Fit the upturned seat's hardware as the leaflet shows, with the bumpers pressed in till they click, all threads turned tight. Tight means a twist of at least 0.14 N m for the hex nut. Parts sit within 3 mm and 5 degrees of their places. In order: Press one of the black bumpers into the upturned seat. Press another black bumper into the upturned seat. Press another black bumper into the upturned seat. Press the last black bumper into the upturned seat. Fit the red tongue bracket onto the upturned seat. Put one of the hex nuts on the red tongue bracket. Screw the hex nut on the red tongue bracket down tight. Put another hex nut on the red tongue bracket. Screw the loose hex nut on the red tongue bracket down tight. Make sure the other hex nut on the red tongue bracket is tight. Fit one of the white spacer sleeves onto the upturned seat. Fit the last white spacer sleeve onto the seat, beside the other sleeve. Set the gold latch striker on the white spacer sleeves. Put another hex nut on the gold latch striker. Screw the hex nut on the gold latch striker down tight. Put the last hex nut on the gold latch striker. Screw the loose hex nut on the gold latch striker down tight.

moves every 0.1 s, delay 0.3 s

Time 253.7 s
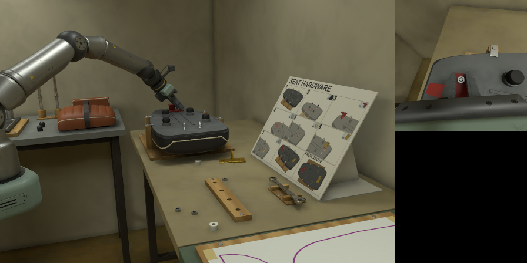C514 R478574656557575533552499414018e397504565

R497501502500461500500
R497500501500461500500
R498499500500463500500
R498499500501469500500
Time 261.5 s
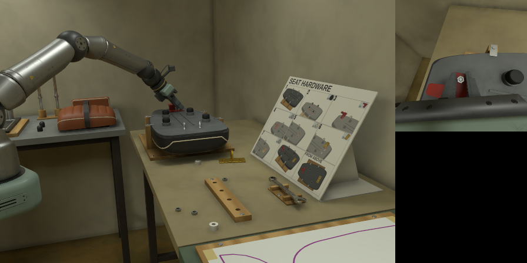C514 R478574656557576533551499414018e397504565

R498501502500462500500
R497501501500461500500
R498500501500462500500
R498499500501467500500
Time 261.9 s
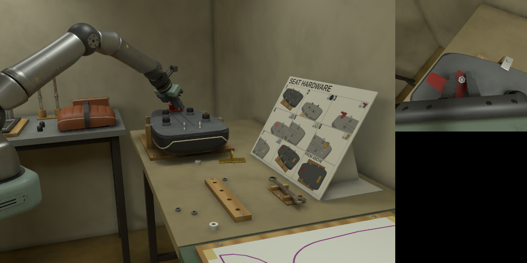C514 R477575657536576554583500444019e410499554

R499499499501476500482
R499500499500488500500
R499500500500496500500
hold
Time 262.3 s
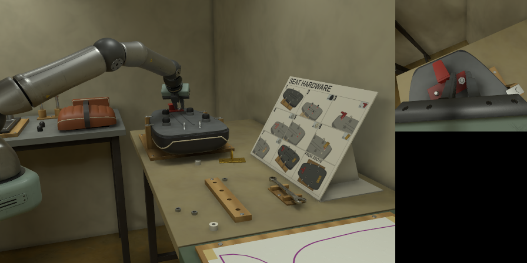C514 R477574658505575565600499493015e431510541

R500500500500504500500
R500500500500513500500e495485499
R501501500499523500500
R501502499499532500500
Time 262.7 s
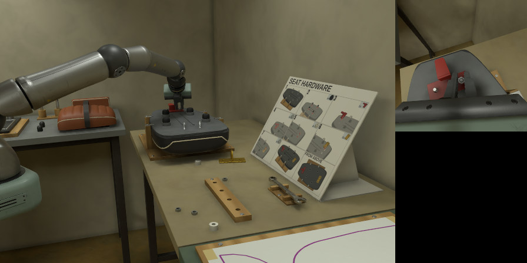C514 R477574658501575566600500499012e434515541

R501502499500537500500
R501502498500539501500
R501502498500539501500
R501501498500534501500
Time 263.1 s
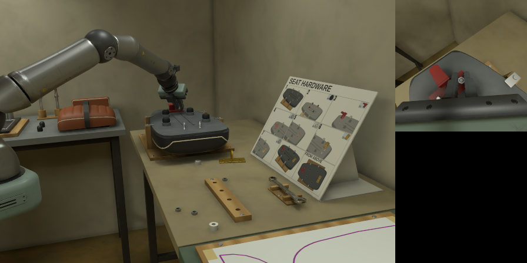C514 R477574657526575560592499461012e425504544

R500501498500528501510
R499500499500518500507
hold
R500500501500492500500
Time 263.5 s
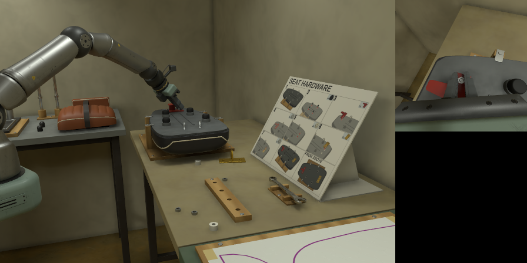C514 R478574657553575538559500419017e402501560

R500500502500480501500
R498501502500471501500
R498502502500465500500
R497501501501462500500
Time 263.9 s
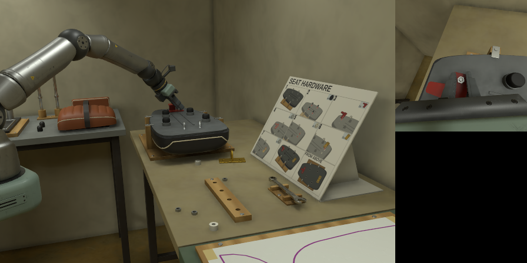C514 R478575656554576537558499419019e399503563

R497501501500461500500
R498500500500463500500
R499499500501469501500
R499499499501478500482
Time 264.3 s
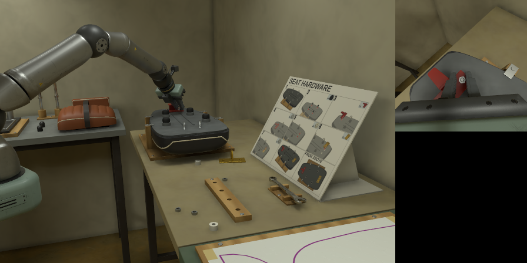C514 R477575657527576559591499459019e418500549

R499500500500489500500
R499500500500497500500
hold
R500500500500505500500
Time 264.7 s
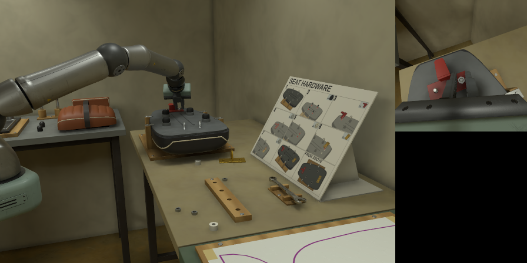C514 R477574657501576566600500499012e433514540

R500501500500515500500
R501501500500525500500
R501502500499533500500
R501503499499538500500
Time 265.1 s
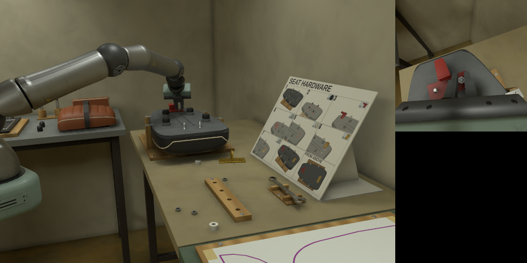C514 R477574657504576565600500493012e433514540

R501503499500539500500
R501502498500538501500
R501501498500533501500
R500501499500526500510
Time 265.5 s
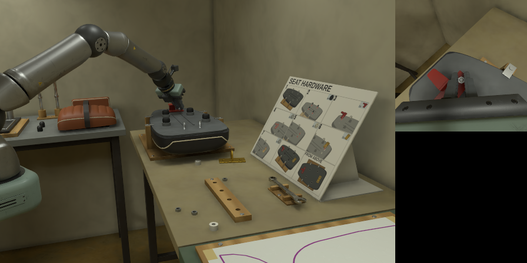C514 R478574657537576554583499445012e417500549

R500500499501515500507
hold
hold
R499500501500498500500
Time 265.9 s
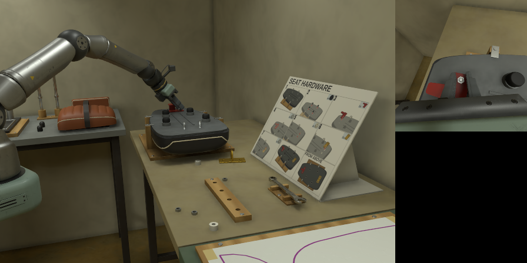C514 R478574656557575533551499414021e398503564

R499500502500489500500
R499501502500479501500
R498502501500470501500
R497502501499463500500
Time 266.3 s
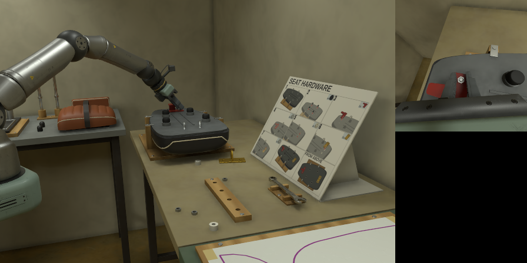C514 R478574656556575534553500415018e398503564

R497501501500461500500
R498500501500460500500
R498499501500464500500
R499499500501470501482
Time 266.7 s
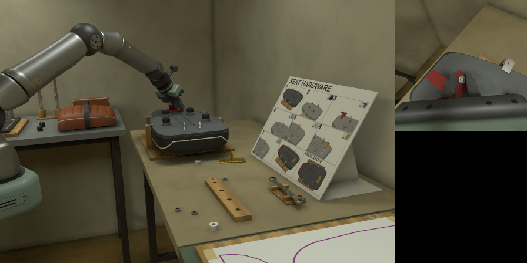C514 R477575657534576556586499449019e413499553

R499500499501480501500
hold
R500500499500503499500e501497497
R501500499500513500500
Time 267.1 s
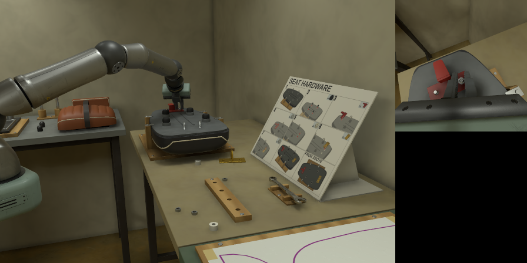C514 R477574658503575566600500496012e432512541

R501501499499522500500
R501502499499528500500
R501502498499531500500
R501502498499532501500
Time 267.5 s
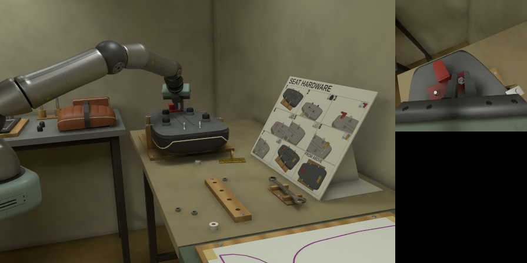C514 R477574658509575566599500486012e433512540

R500501498500529501500
R500501498500524500500
R499501498500515500500
R499500499500506501500
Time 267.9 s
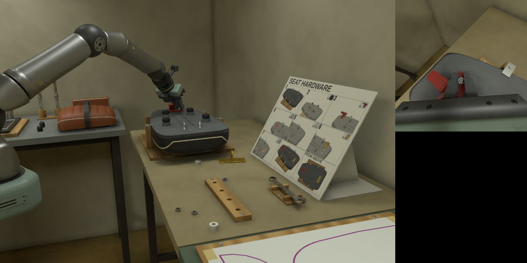C514 R478574657538575554582499443012e417500550

hold
hold
R500500500500500500500
hold
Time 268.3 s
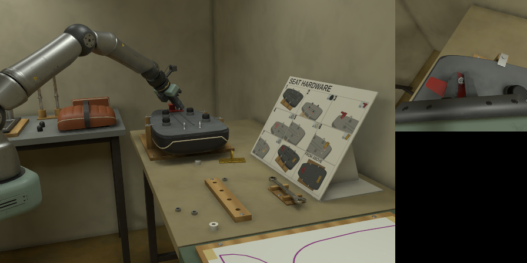C514 R478574657547575546571500429012e406499557

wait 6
R500500500500500500510
R500500500500500500507
hold
R499501500500493501500
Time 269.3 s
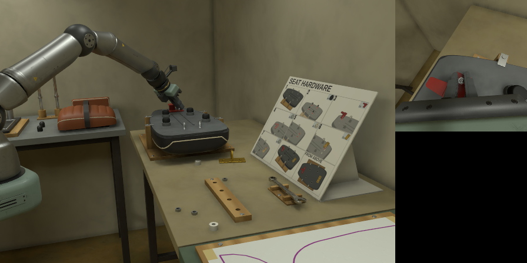C514 R478574657547575546571500429017e406499557

R498501499500482501500
R497501499499472500500
R497501501500465500500
R498500502500461500500
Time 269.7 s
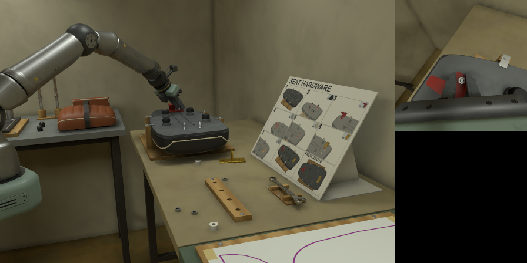C514 R478575657542576550576500436019e408499556

R498500501500458500500
R498499500501461500500
R498499499501468501500
R497500499501478501482
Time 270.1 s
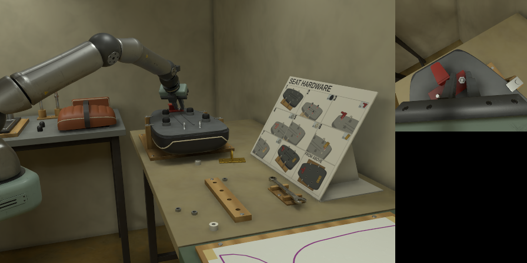C514 R477575658511576564599499484018e428507542

hold
R498501498
hold
R501501499499504500500
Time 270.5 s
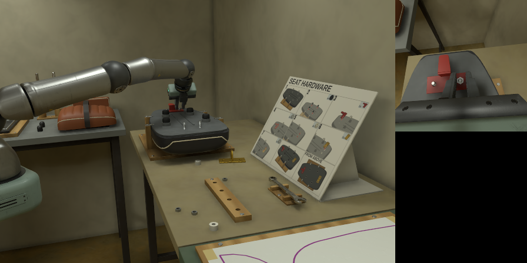C514 R476574658483575564597500525012e433528546

R501501499499511500500
R501501499499516500500
R501501499499517500500
R501501499499517500500
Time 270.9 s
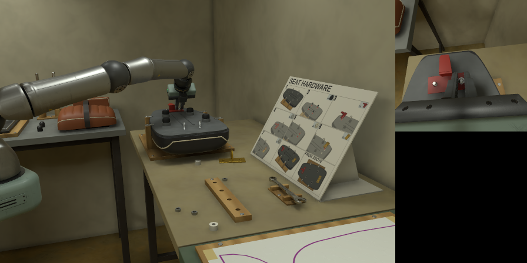C514 R476574658486575565598500521012e433527546

R501501499499517500500
R501501499500518500500
R501501499500518500500
R501501498499518500500
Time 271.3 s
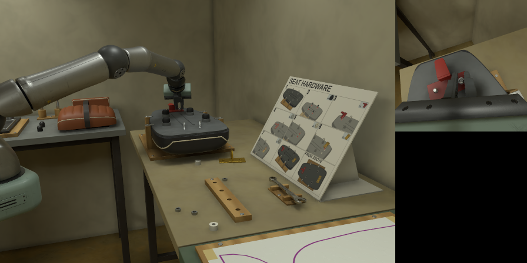C514 R477574658503575566600500496012e434516540

R501502498499518500500
R501502498500518500500
R500502498500519501500
R500501498499515501500
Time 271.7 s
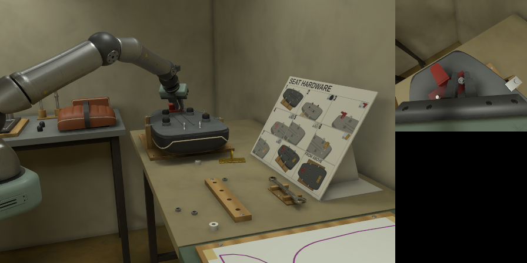C514 R477574658520575563596499471012e428506542

R500501497499508500500
hold
hold
R500500500500500500500
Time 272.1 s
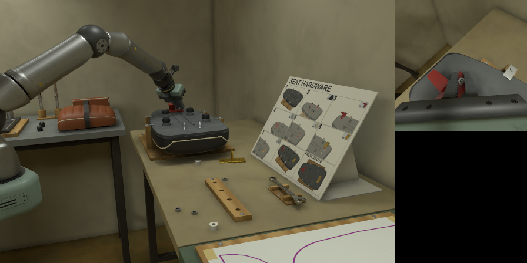C514 R478574658533575558587500451012e419500548

hold
hold
hold
R500500500500500500500
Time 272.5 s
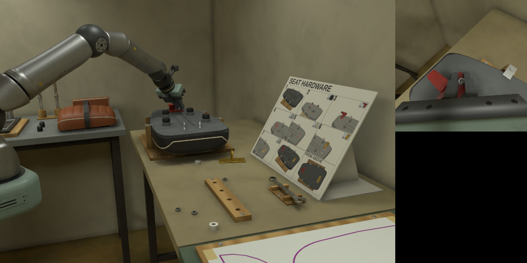C514 R478574658533575558587499451012e418500549

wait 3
R500500500500501500510
R500500500500501500506
hold
R500500500500500500500
hold
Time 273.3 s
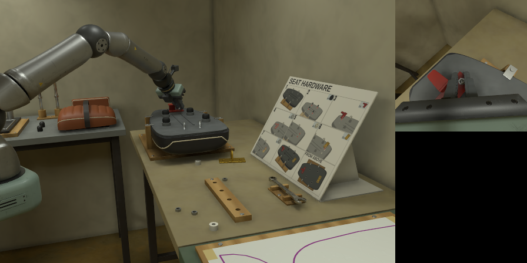C514 R478574658533575558587499451018e418500549

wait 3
R497495494499502501500
R494488486
R491479476500503500500
R492475466499504500503
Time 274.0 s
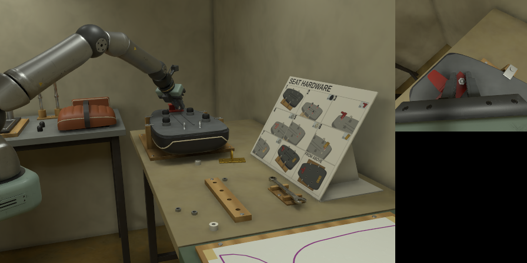C514 R478574658533575558587499451018e418500549

R492477454499505500500
R496483443499507501500
R499489438499508501500
R501493437498509501506
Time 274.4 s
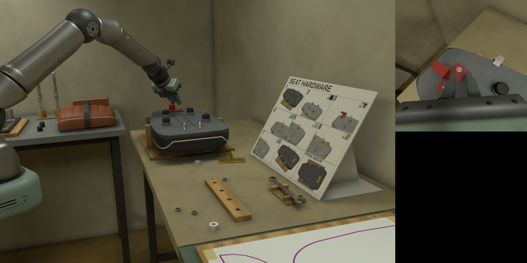C514 R474566648535576555585500447021e413487542

R502497436498509502500
R503499436498510502500
R505502435498511501500
R505503437498511501500
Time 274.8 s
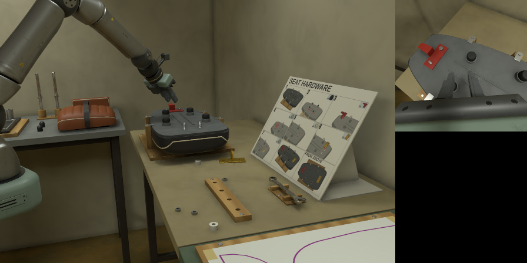C514 R472560621541577550578500437027e404469528

R506504437498511502500
R506505436498511502500
R506506436498512501500
R507506436498512502500
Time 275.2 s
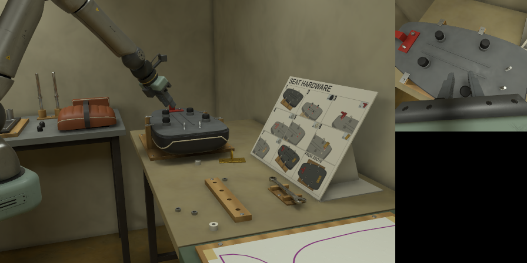C514 R472561592546578541567500426027e395460517

R507507437499512502500
R508508436499512502500
R507509438499512502500
R508510437499512502500
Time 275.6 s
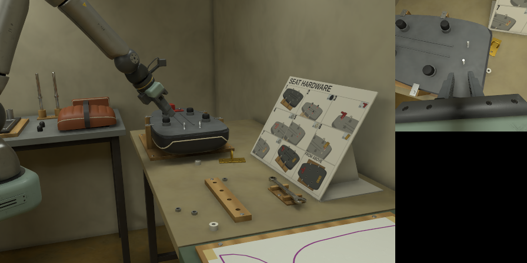C514 R474563564551580531553500415027e389455507

R508511437498512502500
R508511437498512502500
R509511437499511501500
R509513437500510501500
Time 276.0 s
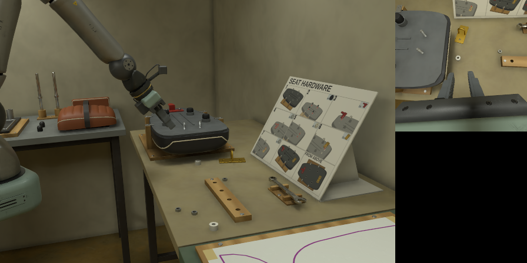C514 R476567535553582521536500407027e388453499

R510514438500510502500
R510515438499510502500
R511516439499509501500
R512518440500509501500
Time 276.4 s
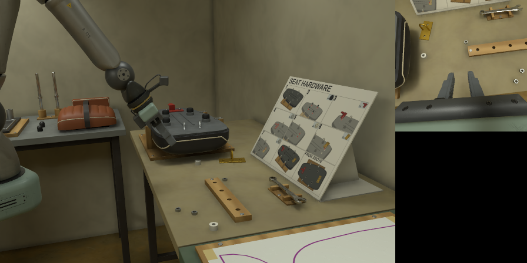C514 R479572507554583511520500402027e391453490

R513520442500508502500
R514522447500506501500
R515523459500505500500
R514522473499503500500
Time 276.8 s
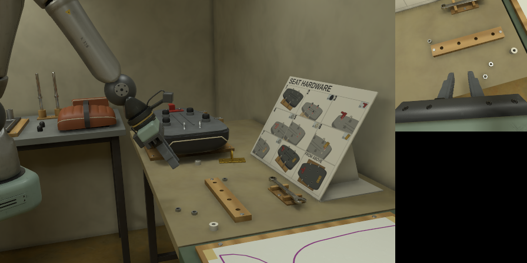C514 R483580480553585503505500400027e399456478

R509516487
R505509496
hold
R501500501
